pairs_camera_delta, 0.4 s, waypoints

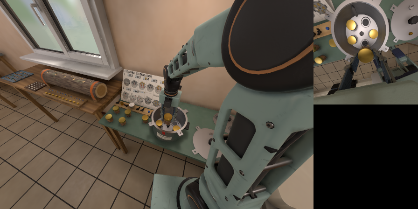R 67 72 617, 1 70 71, 93 25 -26, 50. Base. Camera 725, 0 -70 -71

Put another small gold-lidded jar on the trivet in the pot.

position x=-4 y=+67 z=+67 rotation rx=+0.3 ry=-0.3 rz=+0.3 grip=-10 | base forward=+0 left=+0 turn_left=+0.0
